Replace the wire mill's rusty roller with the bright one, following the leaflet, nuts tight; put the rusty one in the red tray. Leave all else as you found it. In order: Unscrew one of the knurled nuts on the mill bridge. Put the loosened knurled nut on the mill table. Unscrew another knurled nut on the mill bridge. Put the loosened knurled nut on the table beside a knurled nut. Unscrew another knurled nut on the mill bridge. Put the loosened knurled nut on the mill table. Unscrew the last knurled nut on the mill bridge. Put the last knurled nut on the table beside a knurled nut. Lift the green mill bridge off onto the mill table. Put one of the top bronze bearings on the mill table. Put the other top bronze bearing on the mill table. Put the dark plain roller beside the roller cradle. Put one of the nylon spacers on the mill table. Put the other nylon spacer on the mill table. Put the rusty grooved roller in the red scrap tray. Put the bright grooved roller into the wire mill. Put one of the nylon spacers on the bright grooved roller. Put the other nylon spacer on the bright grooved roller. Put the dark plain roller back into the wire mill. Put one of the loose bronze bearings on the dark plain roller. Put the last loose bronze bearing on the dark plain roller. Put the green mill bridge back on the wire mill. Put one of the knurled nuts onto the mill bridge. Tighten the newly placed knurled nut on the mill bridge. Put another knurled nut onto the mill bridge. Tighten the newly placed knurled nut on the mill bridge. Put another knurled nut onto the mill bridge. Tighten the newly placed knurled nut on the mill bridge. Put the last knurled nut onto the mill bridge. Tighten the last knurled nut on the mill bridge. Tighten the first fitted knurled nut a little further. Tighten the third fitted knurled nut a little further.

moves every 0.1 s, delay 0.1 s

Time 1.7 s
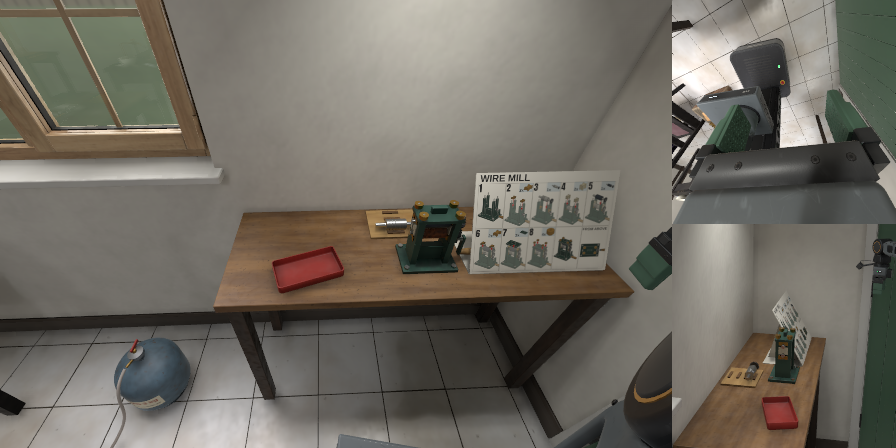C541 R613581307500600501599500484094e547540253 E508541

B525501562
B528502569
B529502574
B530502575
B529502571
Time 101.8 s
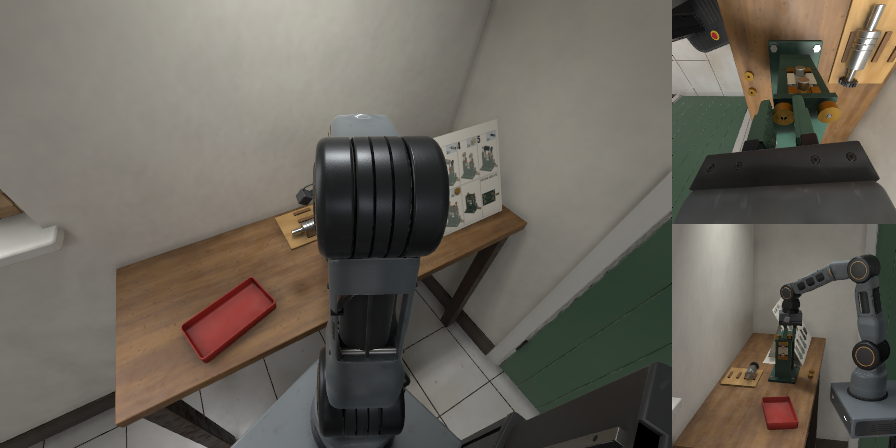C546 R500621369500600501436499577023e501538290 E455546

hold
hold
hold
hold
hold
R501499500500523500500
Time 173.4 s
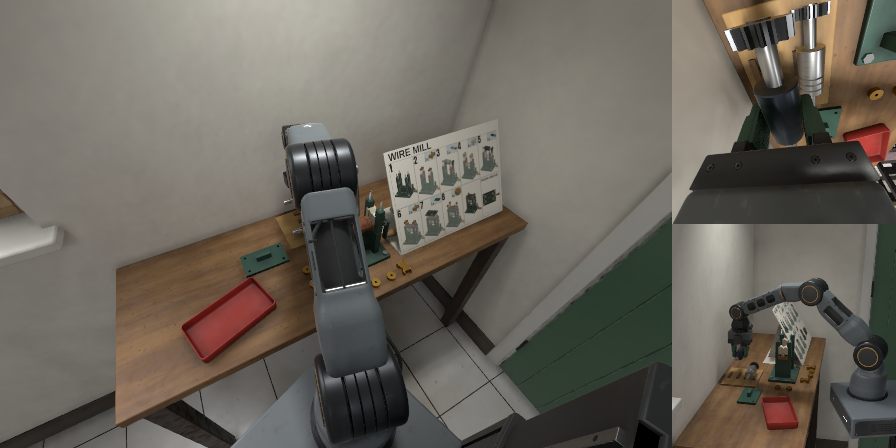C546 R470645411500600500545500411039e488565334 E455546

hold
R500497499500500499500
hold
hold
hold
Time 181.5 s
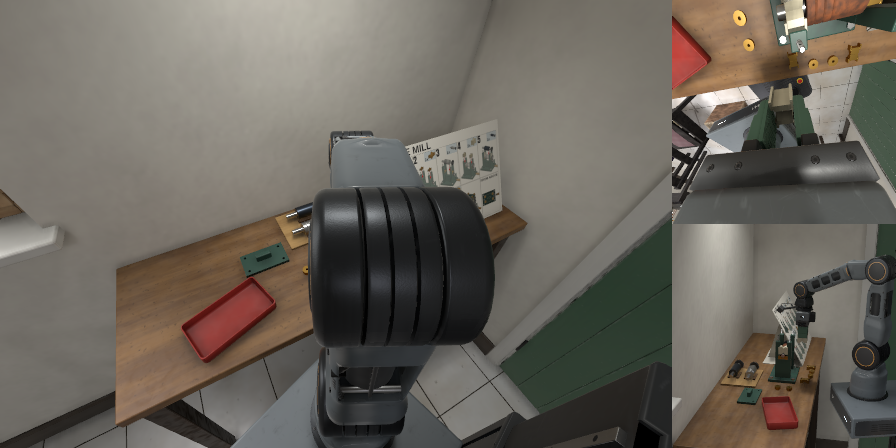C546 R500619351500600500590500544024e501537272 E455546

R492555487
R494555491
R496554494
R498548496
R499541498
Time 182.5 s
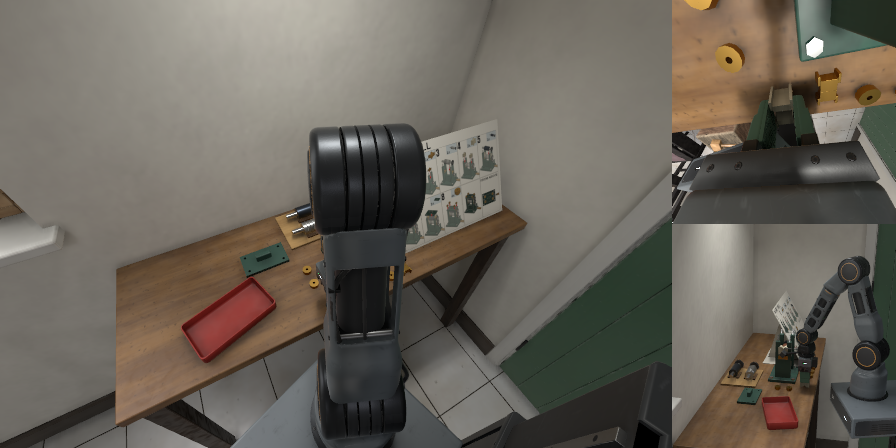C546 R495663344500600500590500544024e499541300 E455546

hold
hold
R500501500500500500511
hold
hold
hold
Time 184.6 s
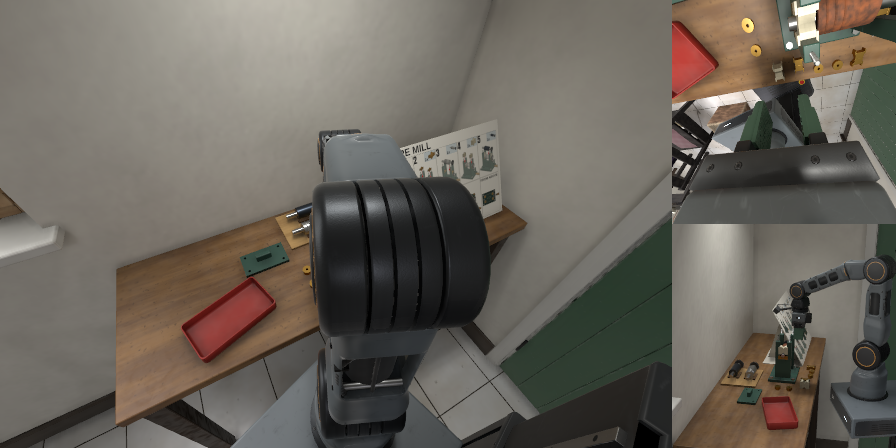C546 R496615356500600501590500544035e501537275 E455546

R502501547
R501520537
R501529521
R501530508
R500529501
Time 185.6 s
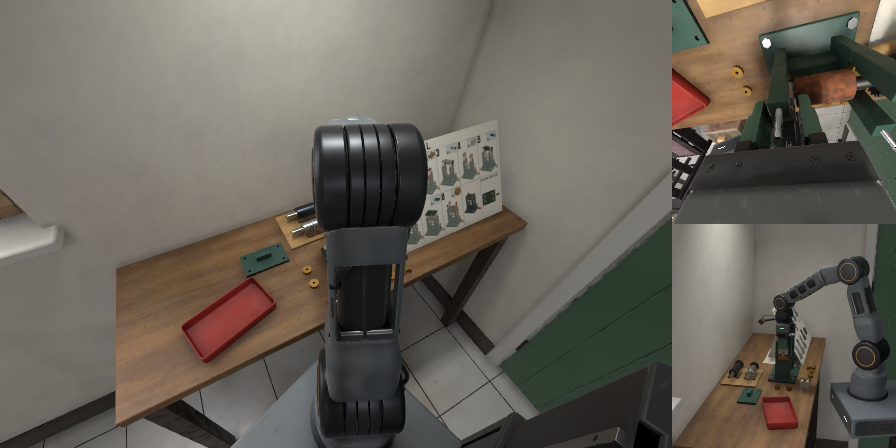C546 R497633374500600500590500544035e500541300 E455546

hold
hold
hold
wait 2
R500489500
R500478500
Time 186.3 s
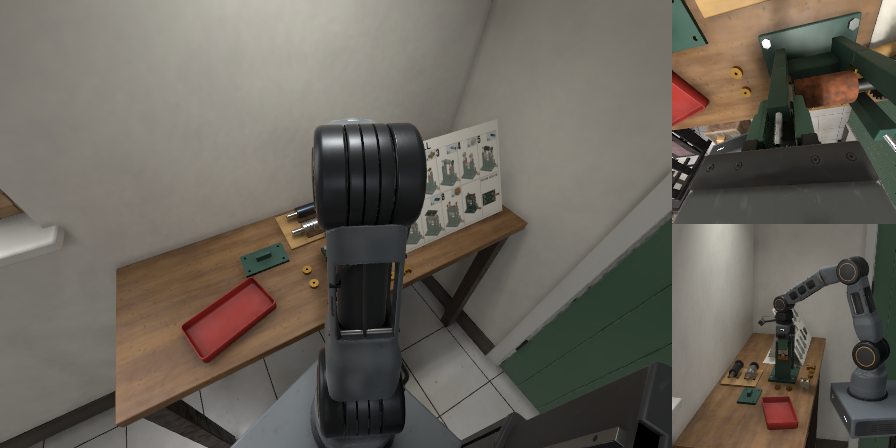C546 R497633374500600500590500544024e500541300 E455546

R500473500
R500473500
R500473500
R500473500
R500474500
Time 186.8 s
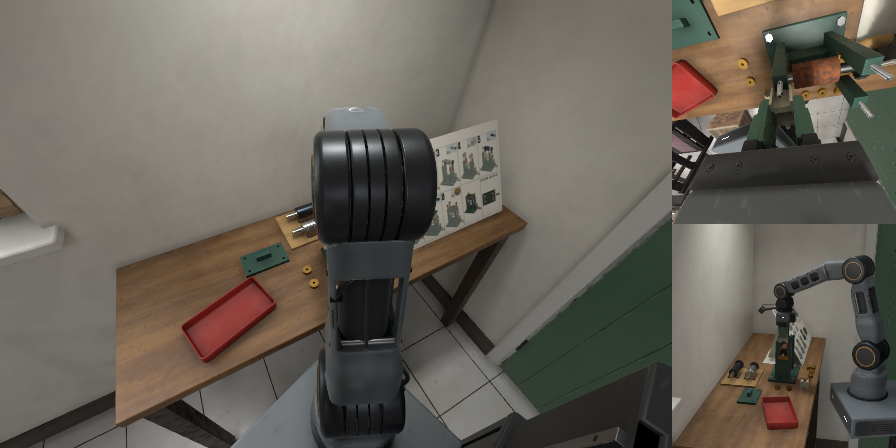C546 R497619374500600500590500544024e500539295 E455546

R498474499
R488479494
R476488488
R465509483
R461529481
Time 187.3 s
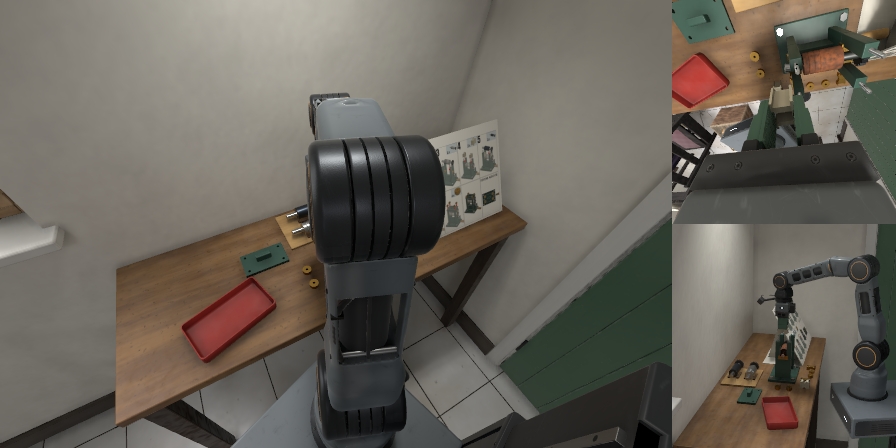C546 R490609371501600500590499544024e500538289 E455546

R462542481
R465546482
R468550484
R471552486
R475555488
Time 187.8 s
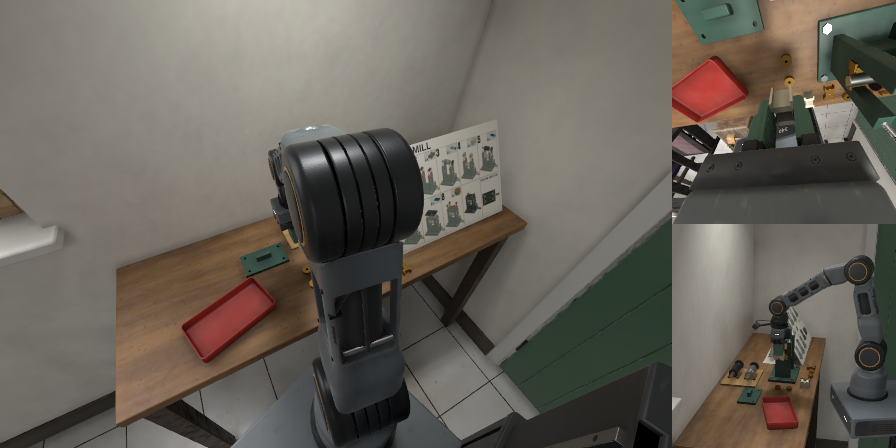C546 R471633361501600500590499544024e496539292 E455546

R479555490
R486551493
R492544496501500501500
R497532498
R499520500
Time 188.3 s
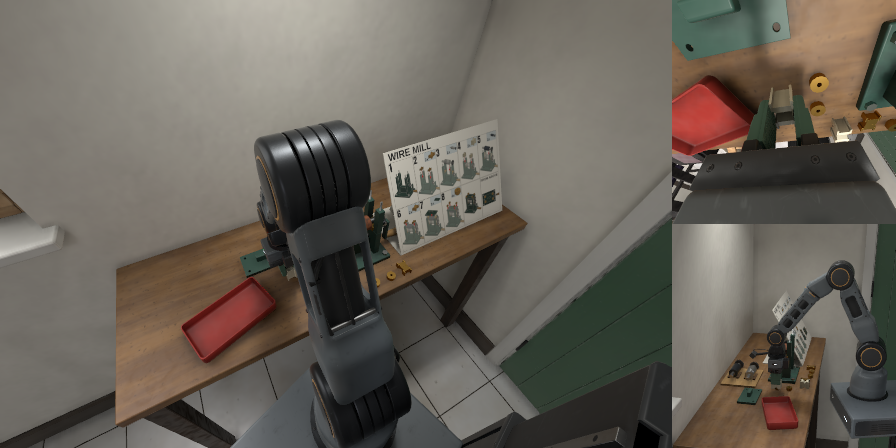C546 R462659357500600500590500544024e487544305 E455546

R500514500
R501512500
R501507500
hold
R500500500
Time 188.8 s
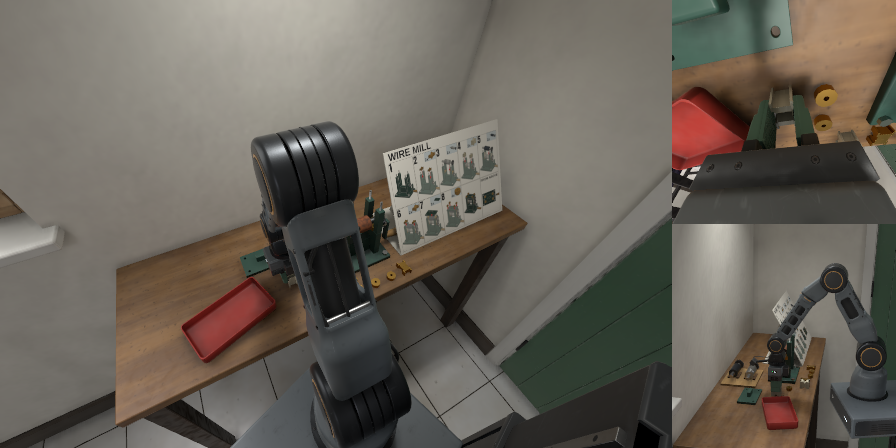C546 R463665357500600500590500544024e485547310 E455546

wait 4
R499501501
hold
hold
hold
R500501500500500500511
hold
hold
hold
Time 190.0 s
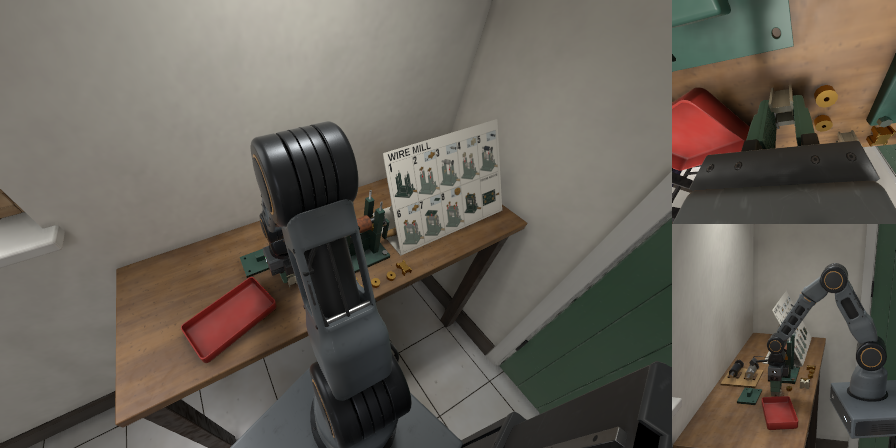C546 R462665358500600501590500544024e485547311 E455546

hold
hold
R500495500
R500488500
R501476501500509500518
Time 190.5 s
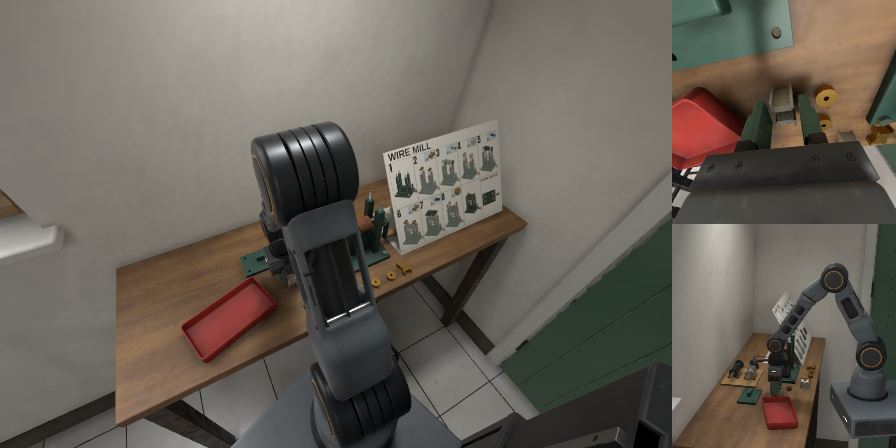C546 R462664358500600501590500544035e485547310 E455546

R503462502500524500500
R507452503500537500500
R512448506500543500500
R518449509500545500500
R524450512500546500500
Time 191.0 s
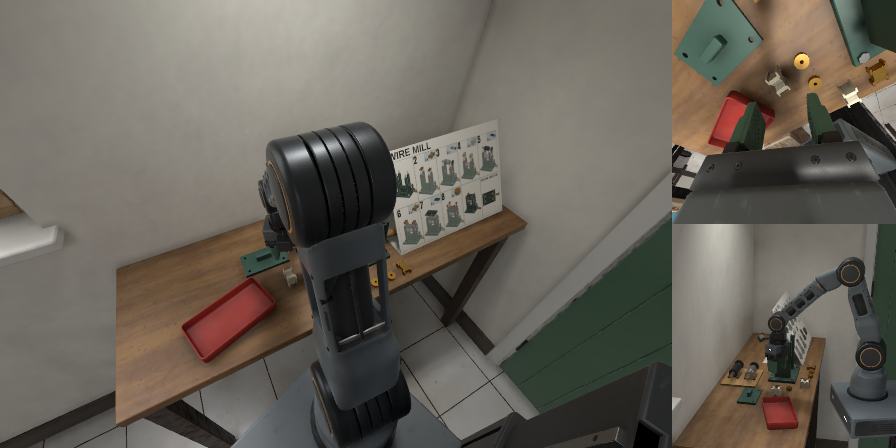C546 R466641360500600501600500490053e492541298 E455546

R529453514499546500500
R534457517499546500500
R538462519500544499500
R541466520500540499500
R544473522500530500500
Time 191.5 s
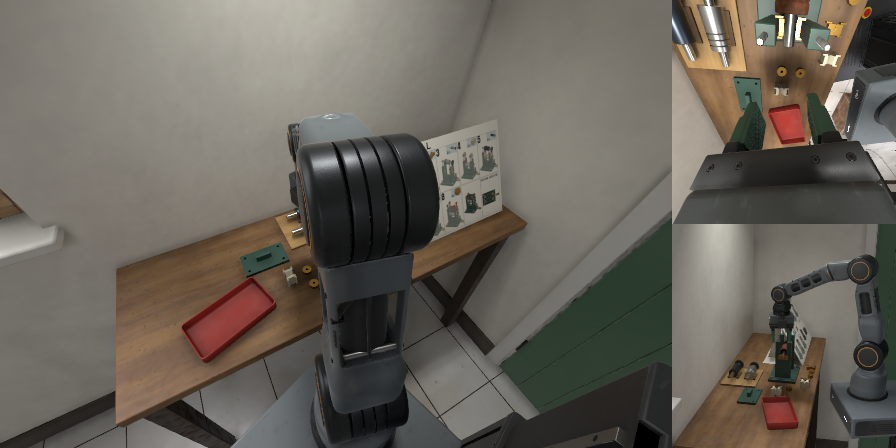C546 R483618368500600501561501421053e498538289 E455546

R548481525500515500500
R545496523
R536514518
R523527512
R510531506
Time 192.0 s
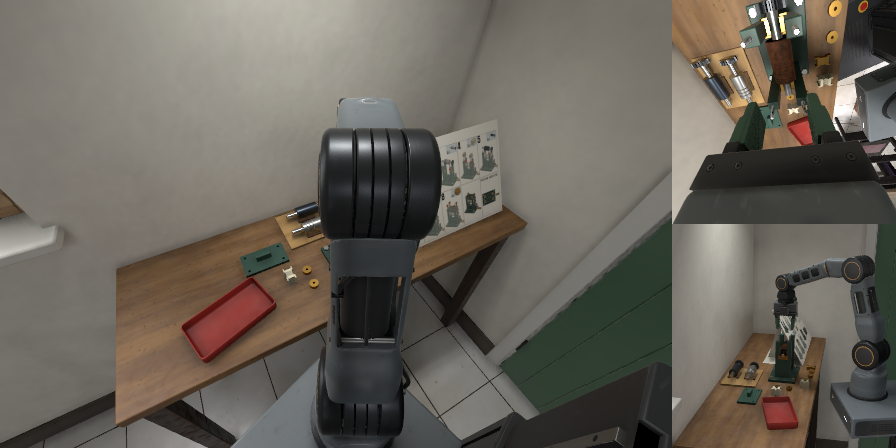C546 R505615378499600500543501410053e502540296 E455546

R502532502
R500532500
R500532500
R500531500
R500530500
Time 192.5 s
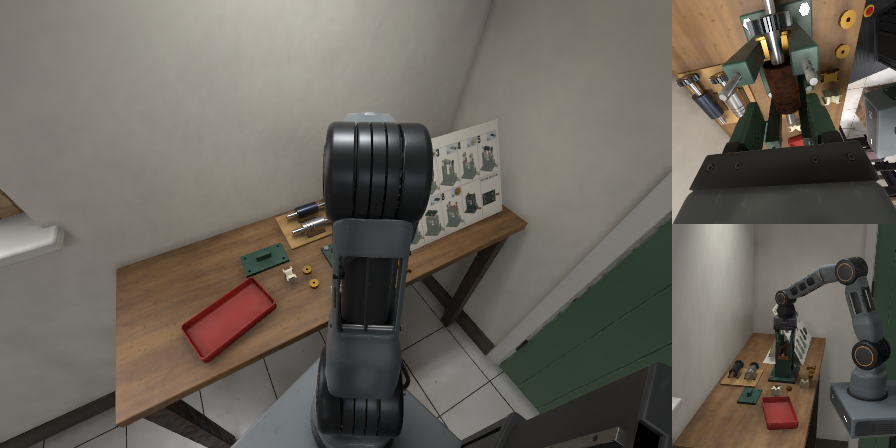C546 R506632379500600500544500410053e503542303 E455546

R500528500
R500521500500500500460
R500510500500500500460
R500502499500500500460
hold
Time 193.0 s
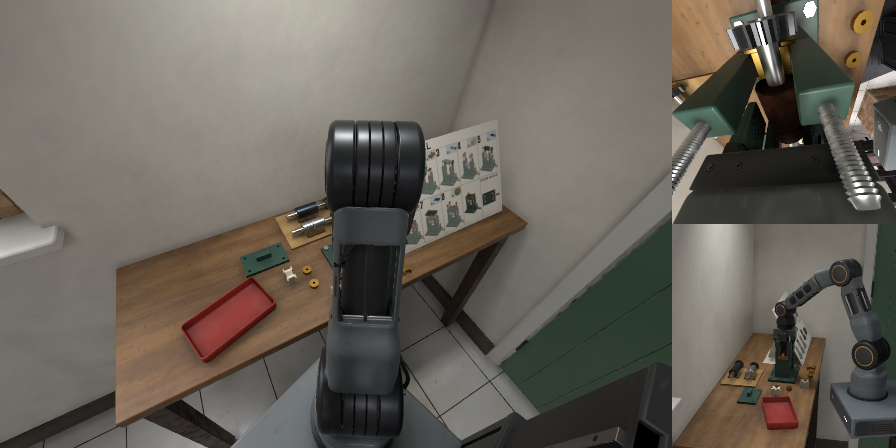C546 R506643379500600500544500410053e503545309 E455546

R500500500
hold
hold
R500500500500500500460
R500500501500500500460
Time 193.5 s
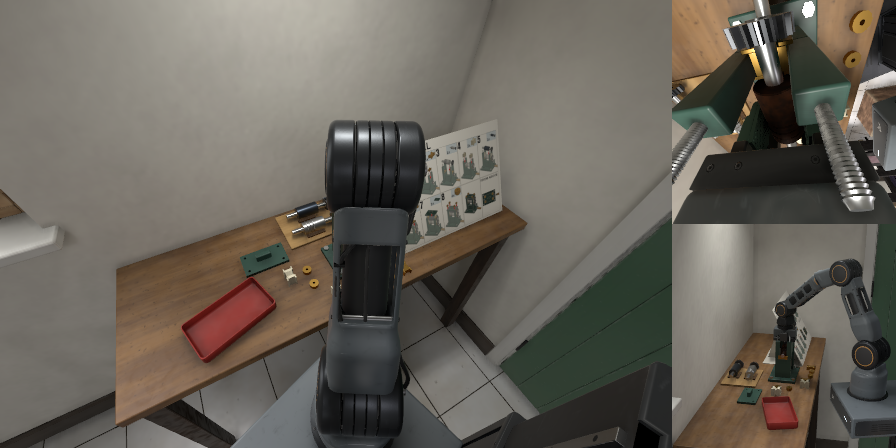C546 R506643379500600500544500410040e503545309 E455546

hold
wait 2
R500489501
R500478501
R500470500
R500467500
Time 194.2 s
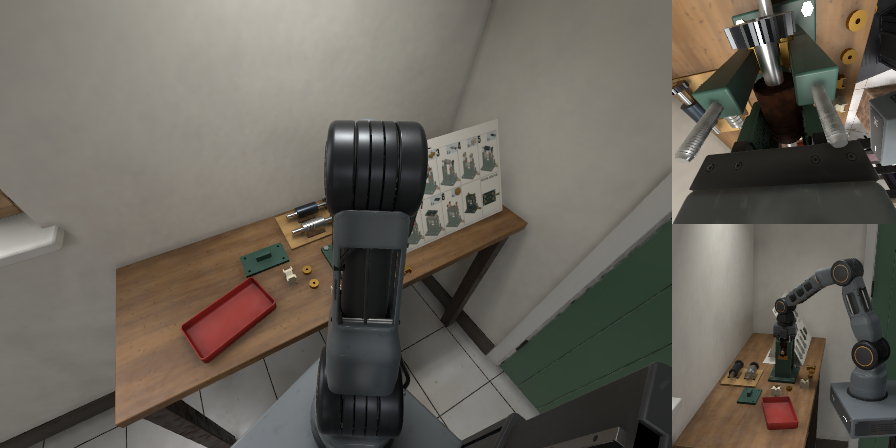C546 R506637379500600500544500410039e503544307 E455546

R500467500
R500469500
R500470500
R500470500
R500470500
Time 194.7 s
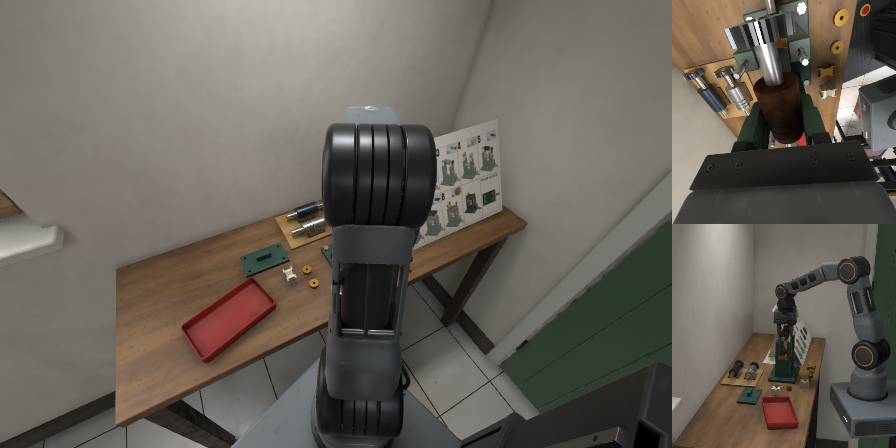C546 R506622379500600500544500410039e503541300 E455546

R499471499501497500500
R490472494501482500500
R480475488500465499500
R470485482500455499500
R466496480500453500500
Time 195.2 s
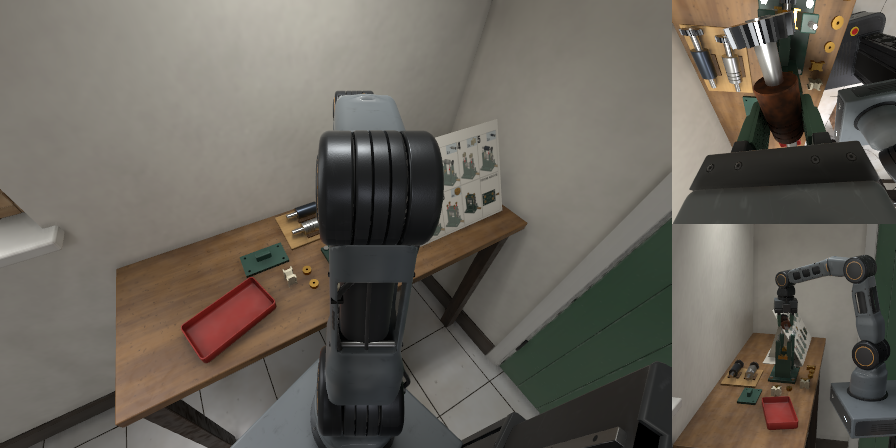C546 R501609376500600500572500430039e501539294 E455546

R464504478500453500500
R463507478500453500500
R464510478500452500500
R465511479500452500500
R465513479500452500500
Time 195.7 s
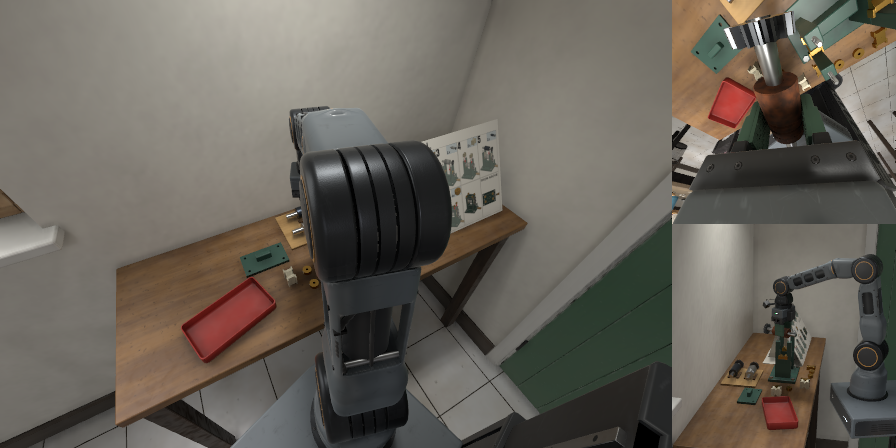C546 R481613364500600500599500512039e499538285 E455546

R465515479500453500500
R466516480500453500500
R467517481500452500500
R467518481500452501500
R467519480500452501500
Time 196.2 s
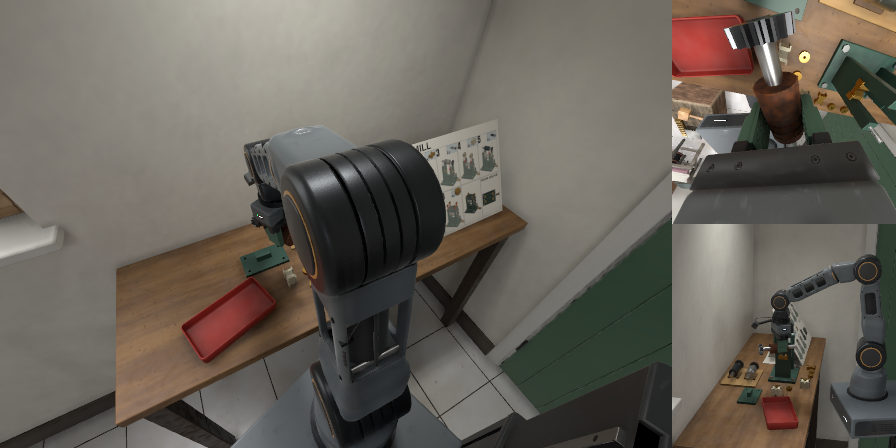C546 R463623354501600500554500584039e497538284 E455546

R468521481500453501500
R469523482500453500500
R471526483500452500500
R474528484500453501500
R481528488499458501500
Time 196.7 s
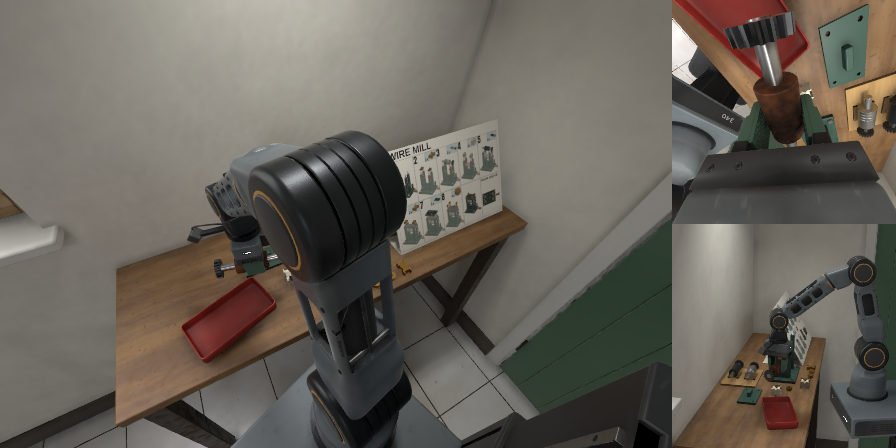C546 R446636344501600501469500595039e491539288 E455546

R488525492499465501500
R494515496500479501500
hold
hold
hold
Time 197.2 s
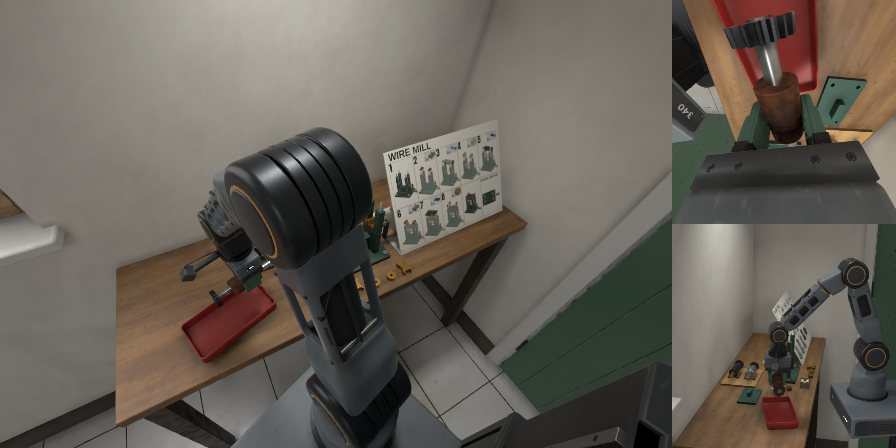C546 R442645341500600501433499574039e486541293 E455546

R491502491499500500500
R481507482
R475512477499499500500
R477516478
R481521482500499501500
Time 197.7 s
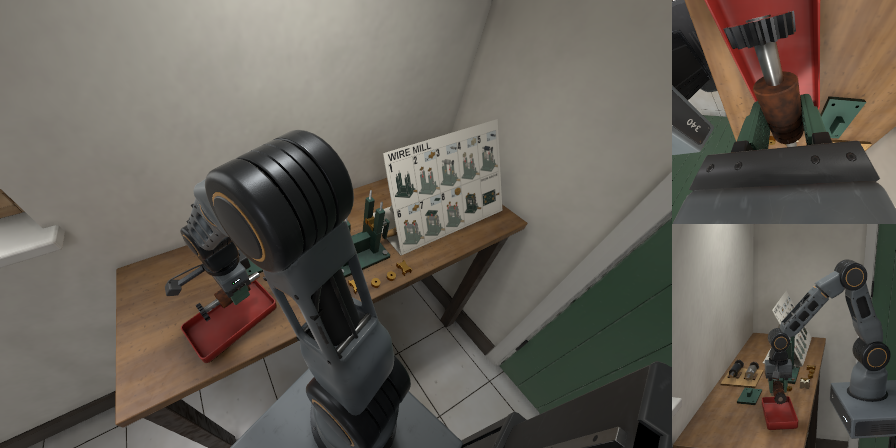C546 R434650334500600500432500574039e482542293 E455546

R486525486
R492524492
R498520497
R500517500
R501515500
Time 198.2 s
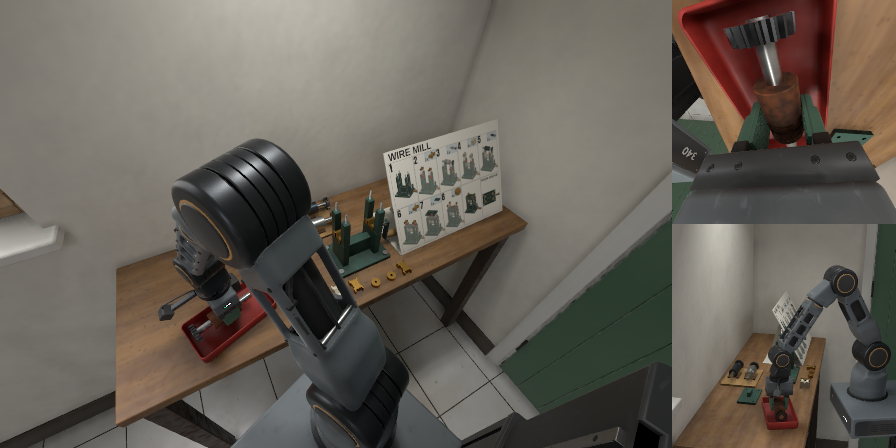C546 R429663329500600500432500573039e472546297 E455546

R500509500
hold
hold
R501502499500500499513
hold
hold
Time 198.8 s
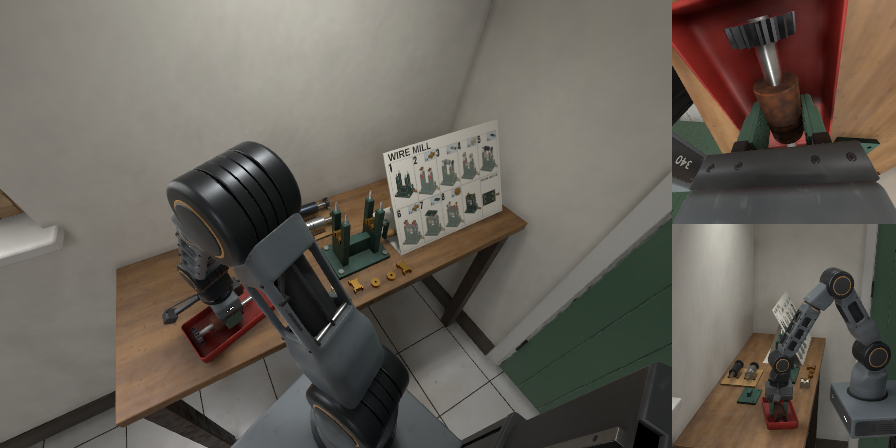C546 R428667330500600500432500573039e469548300 E455546

R500501500
R500498500
R500491500
R500484500
R500479500
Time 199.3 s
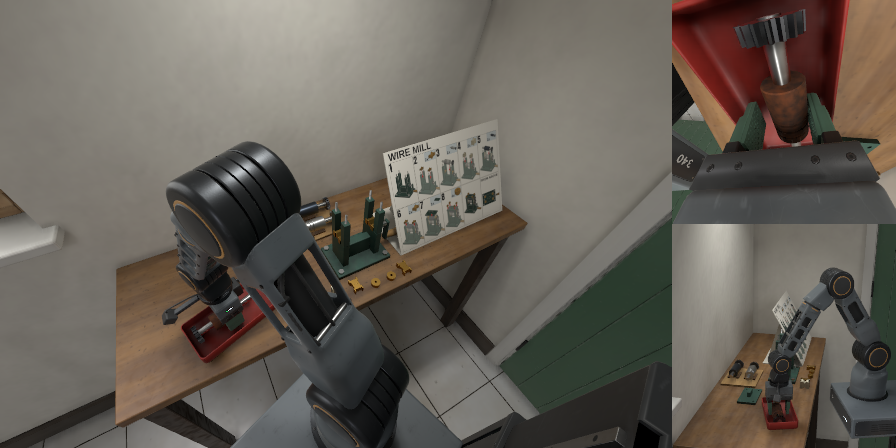C546 R429666329501600500432500573052e470548299 E455546

R501477502500503500500
R507476512500519500500
R515477523500536500500
R520481531500545500500
R522485534500548500500
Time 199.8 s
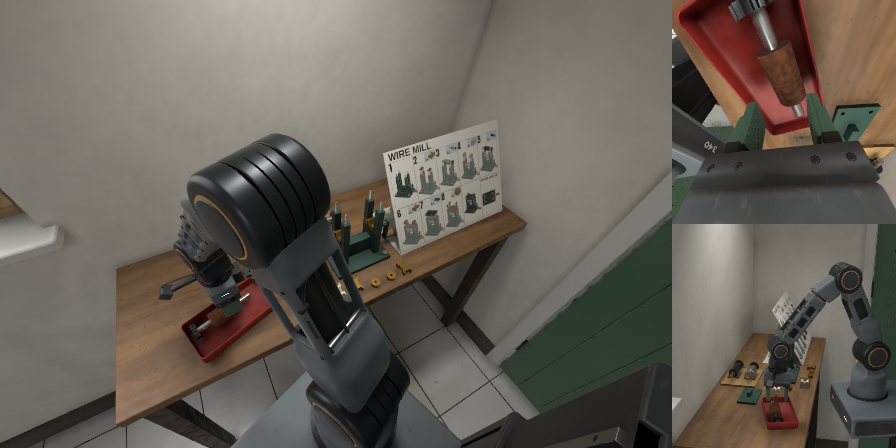C546 R432654334500600500454500589052e478543296 E455546

R523488535500549500500
R523490536500548500500
R523492536501548499500
R523493537501548499500
R523493537501548500500
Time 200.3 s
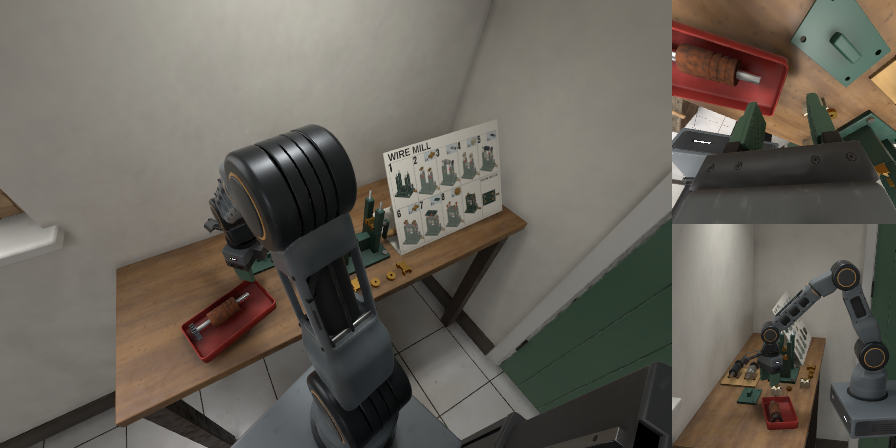C546 R444647353500600500540500592052e483543300 E455546

R524494537500548500500
R524495536500548500500
R523495537501548499500
R523496537501548499500
R524497537500548500500
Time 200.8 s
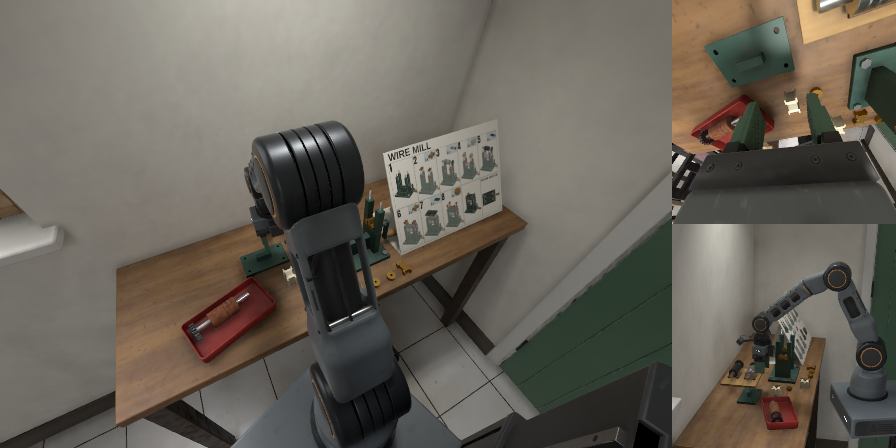C546 R457644372500600500596500527052e486546309 E455546

R524498537500548500500
R524499537501548499500
R523501537501548499500
R523503536501548500500
R520508530501543500500
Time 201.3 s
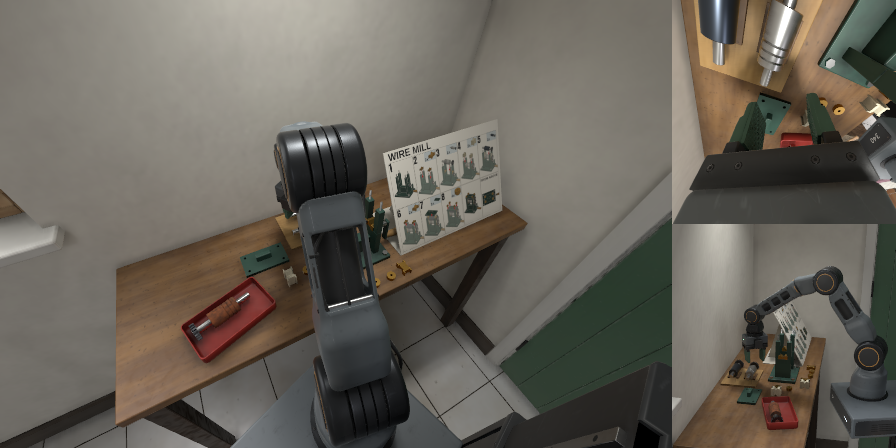C546 R470643392500600500581500442052e489552320 E455546

R515512523501535500500
R508509513500521500500
hold
hold
hold
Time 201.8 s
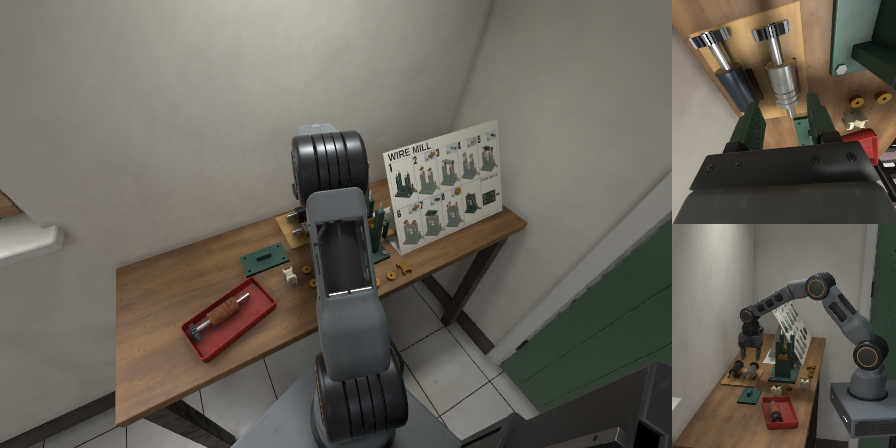C546 R477647402500600499542500409052e491558328 E455546

R498509499
R497517499500498500500
R497522499
R497522499501498500500
R498521499
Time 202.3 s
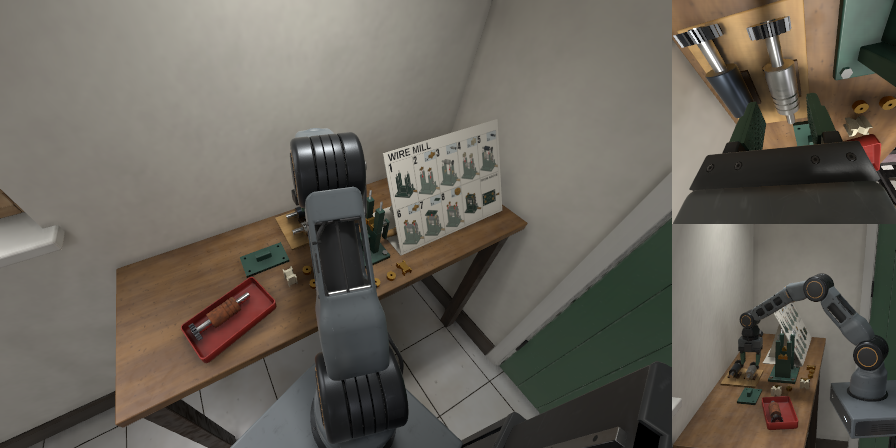C546 R476653402500600499544500410052e491560330 E455546

R499520499
R500519500
R500518500
R500510500
hold
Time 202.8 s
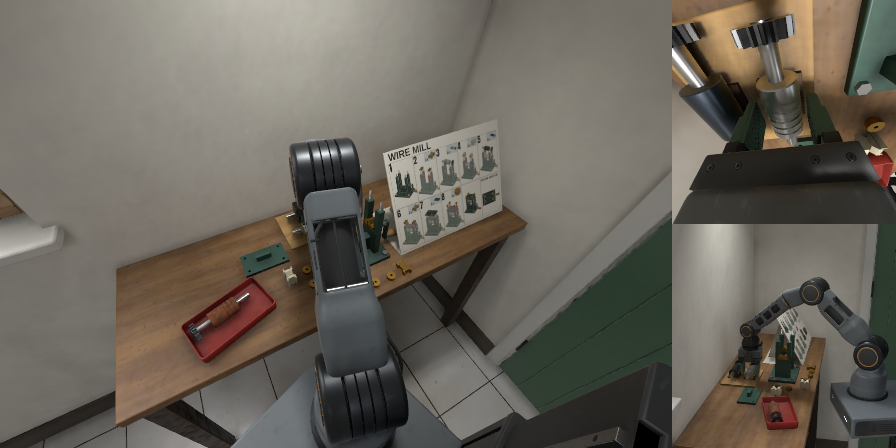C546 R475664402500600500545500410052e489564334 E455546

R500500500
R500500500500500500460
R500500500500500500460
R500499500500500500460
hold
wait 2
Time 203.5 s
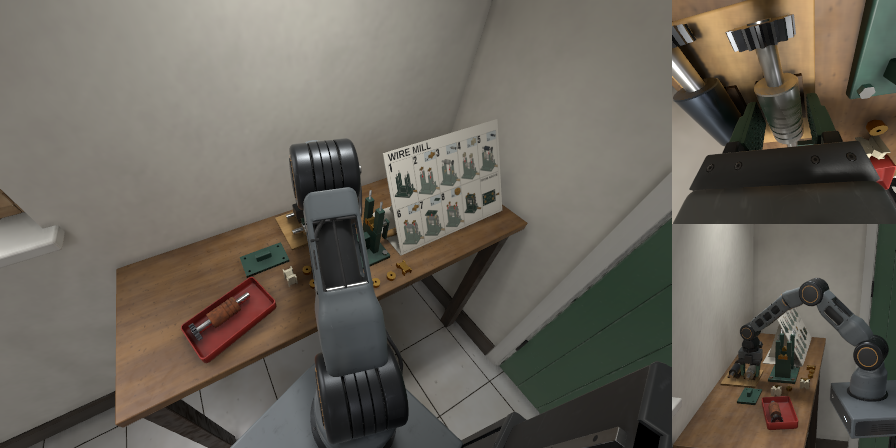C546 R475664401500600500545500410052e489565334 E455546

hold
hold
R500500500500500500460
R500500500500500500490
R500500500500500500490
R500500500500500500490
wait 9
R500490500
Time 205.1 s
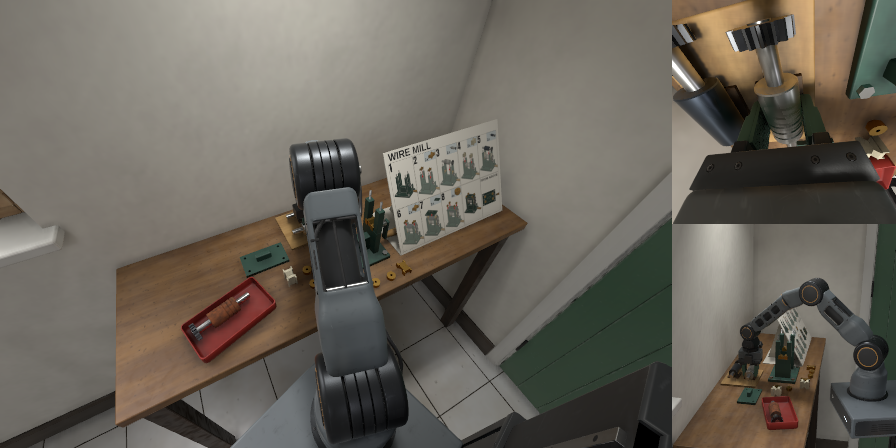C546 R475664401500600500545500411039e489564334 E455546

R500478500
R500463501
R501452500
R504446498
R507443495
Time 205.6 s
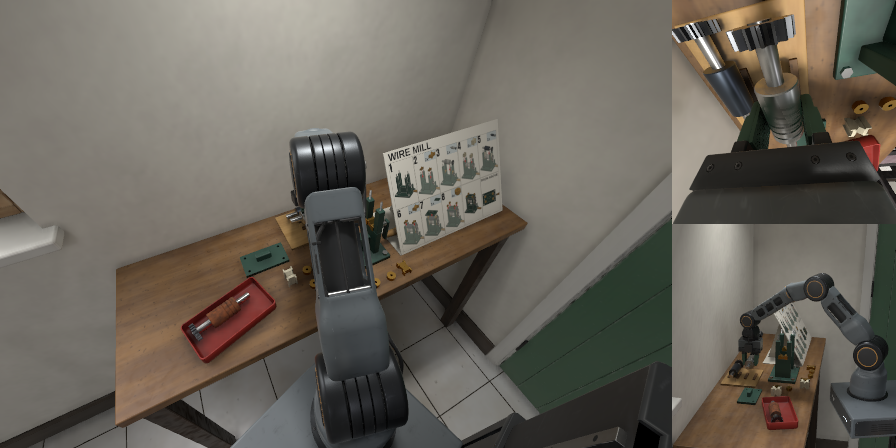C546 R476649401500600500545500411039e491559329 E455546

R511443492
R515444490500501499500
R520447486
R525451482
R531457478
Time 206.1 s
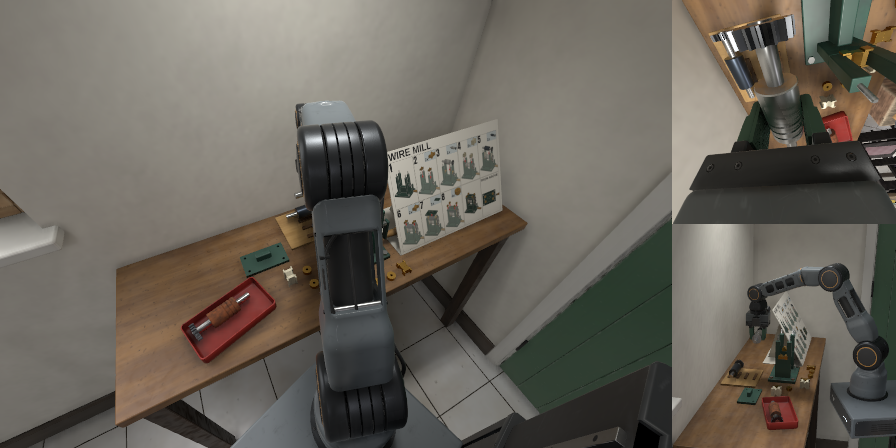C546 R483621395500600500544500410039e495549316 E455546

R536465474500500500500
R541477471
R542489471
R533502477
R521511485
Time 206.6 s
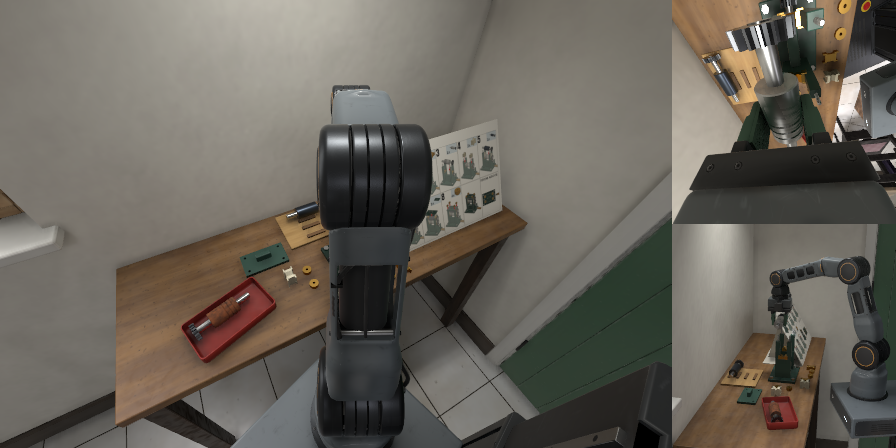C546 R503610382499600500544500410039e501541300 E455546

R510510493
hold
hold
hold
R500500499
R500504499
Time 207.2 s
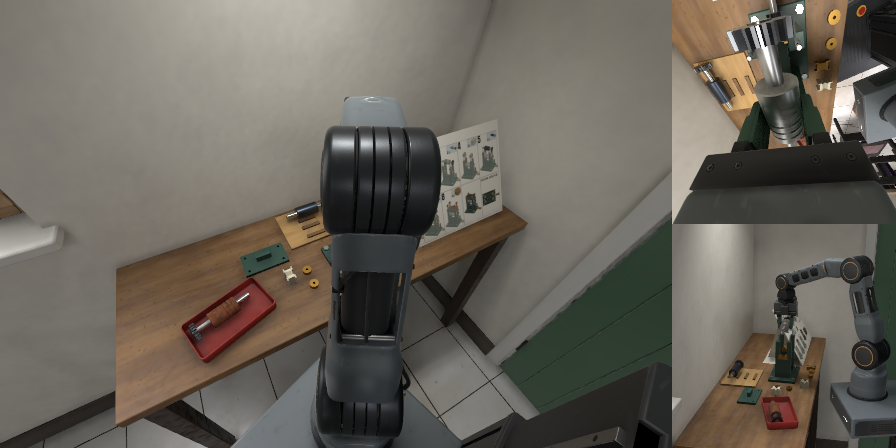C546 R506614379500600500544500410039e502540297 E455546

R500513500
R501521500
R501526500
R500526499
R500526500
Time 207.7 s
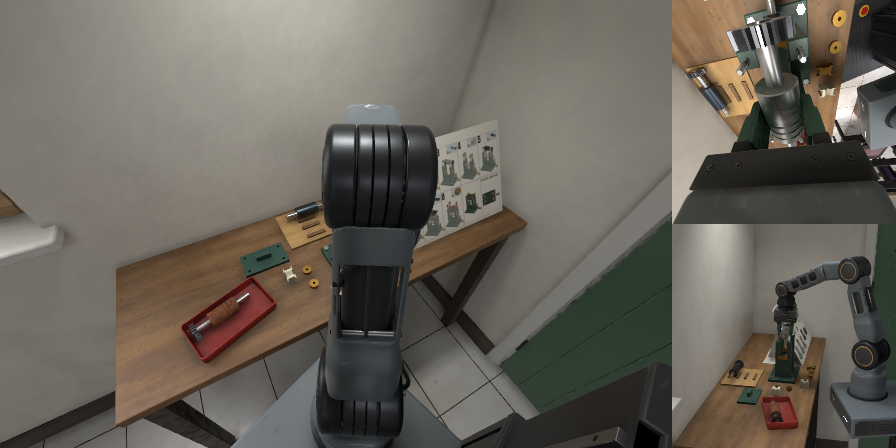C546 R507623379500600500544500410039e503541300 E455546

R500525500
R500525499
R500521499
R500512499
R500502500
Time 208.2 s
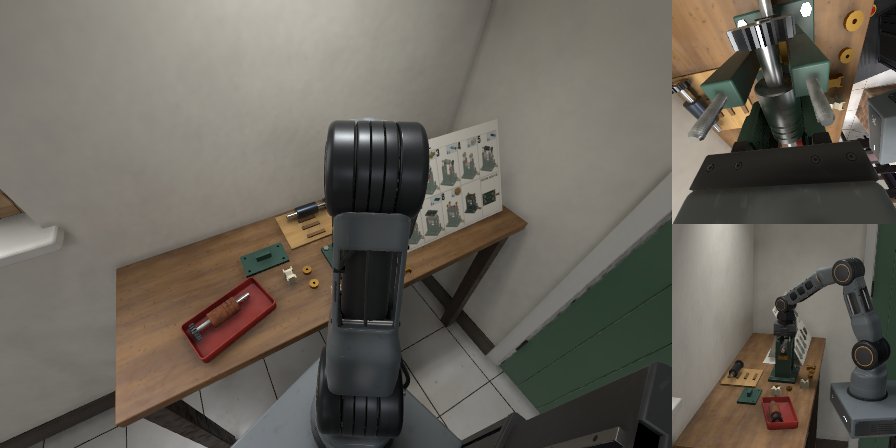C546 R507638379500600500544500410039e503544306 E455546

hold
hold
R500500500
R500503500
R500505500
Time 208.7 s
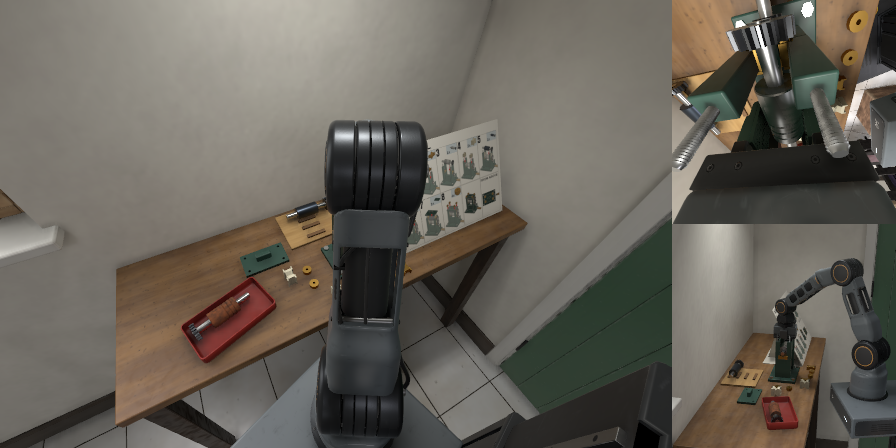C546 R507640379500600500544500410039e503544307 E455546

R500504500
R500502499
hold
R500499500
hold
R500502500500500500513
hold
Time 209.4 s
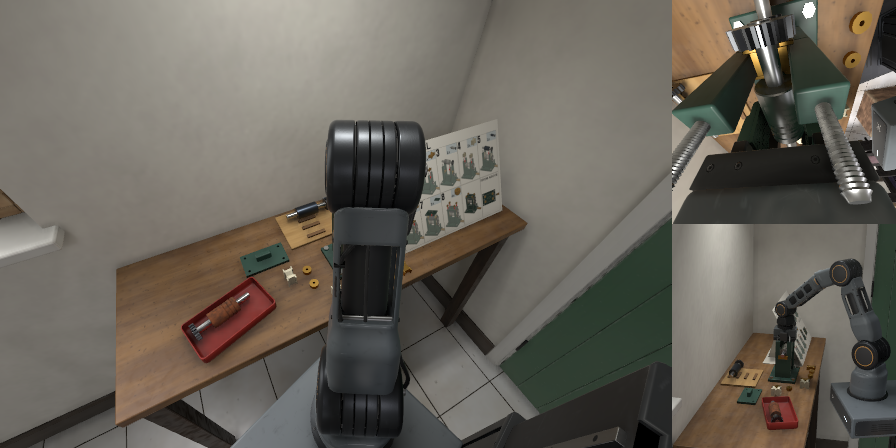C546 R507642379500600500544500410039e503544309 E455546

hold
hold
hold
hold
R500498500
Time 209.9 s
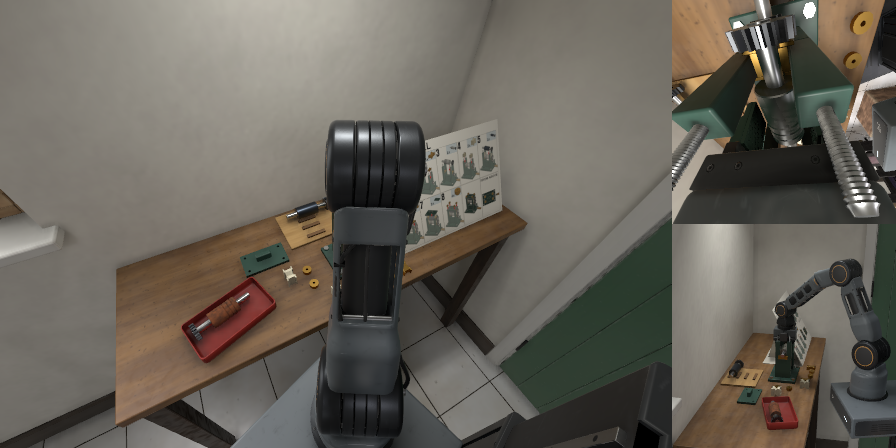C546 R507643379500600500544500410052e503545309 E455546

R500488500
R500477500
R500470499
R500469500
R500469500
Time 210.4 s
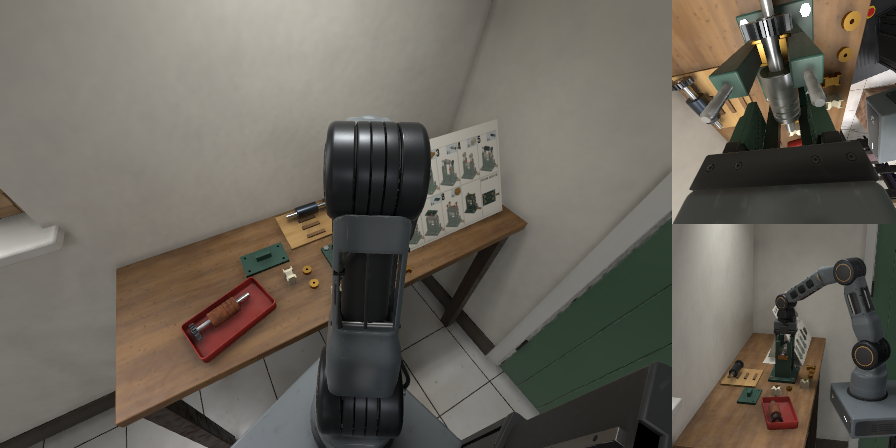C546 R507633379500600500544500410052e503543305 E455546

R500469500
R500469500
R498469499500499500482
R487472493500489500500
R473477487500477500500
